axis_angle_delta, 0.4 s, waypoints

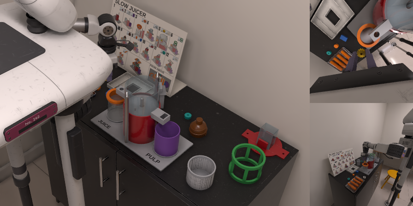R 559 171 197, 0 0 -100, -48 -88 0, 25. Base. Camera -380 -844 1267, 58 48 -66, 67 -74 5

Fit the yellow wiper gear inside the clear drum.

position: -0.6 -3.3 3.4; rotation: 0.00 0.01 -1.00 34.1; gripper: 2.1
base: 0.0 0.0 0.0
